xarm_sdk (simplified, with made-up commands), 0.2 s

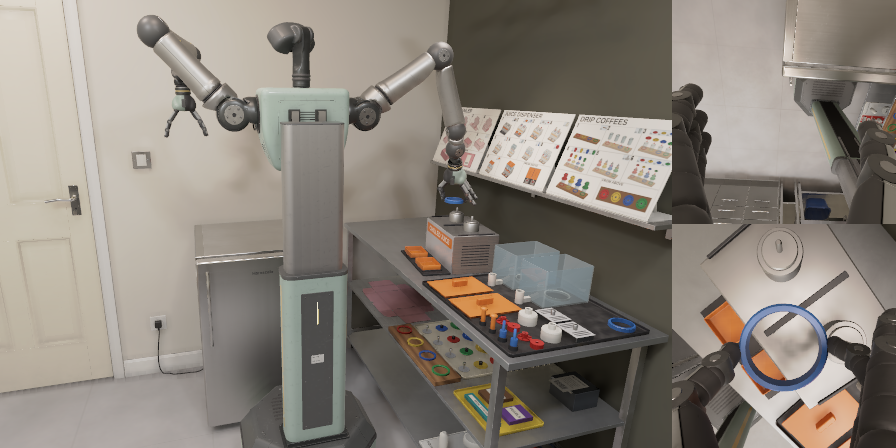R 114 -671 299, 29 -23 -93, -63 -77 -1, 72, tips 0 -46 145, 23 84 143, 0 44 146, -23 85 143. L 391 400 564, 0 0 -100, 0 -100 0, 126, tips 0 76 145, 23 -74 147, 0 -74 147, -23 -74 147. Base. Camera -1610 358 728, 92 -27 -27, -28 -96 1
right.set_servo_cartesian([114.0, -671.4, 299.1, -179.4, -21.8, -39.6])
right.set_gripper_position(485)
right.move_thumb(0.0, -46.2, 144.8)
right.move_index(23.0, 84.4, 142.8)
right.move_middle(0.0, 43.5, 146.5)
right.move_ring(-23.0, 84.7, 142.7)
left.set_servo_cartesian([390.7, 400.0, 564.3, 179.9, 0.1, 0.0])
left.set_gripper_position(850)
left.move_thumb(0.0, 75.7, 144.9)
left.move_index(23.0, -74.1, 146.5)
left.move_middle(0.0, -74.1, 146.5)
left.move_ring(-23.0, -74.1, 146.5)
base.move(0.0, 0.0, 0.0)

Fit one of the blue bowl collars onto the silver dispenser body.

right.set_servo_cartesian([150.0, -704.4, 287.3, -178.7, -21.4, -31.8])
right.set_gripper_position(385)
right.move_thumb(0.0, -35.0, 144.8)
right.move_index(23.0, 89.4, 139.3)
right.move_middle(0.0, 25.1, 144.6)
right.move_ring(-23.0, 89.0, 139.7)
left.set_servo_cartesian([391.2, 399.3, 564.3, 180.0, 0.2, 0.0])
base.move(-0.1, -0.1, 0.0)
